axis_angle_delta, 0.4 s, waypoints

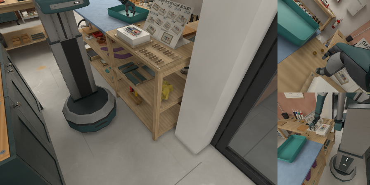R 27 581 987, 0 0 -100, -3 100 0, 23, tips 15 20 124, 15 73 125, 6 43 74. Base. Camera 1341 -216 1486, -61 39 -68, 57 82 -3

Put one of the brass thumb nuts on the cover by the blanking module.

position: -2.0 8.2 -0.9; rotation: -0.14 0.14 0.98 1.2; gripper: 2.3; thumb: 0.0 0.0 0.0; index: 0.0 0.0 0.0; middle: 0.0 0.0 0.0
base: 0.0 0.0 0.0
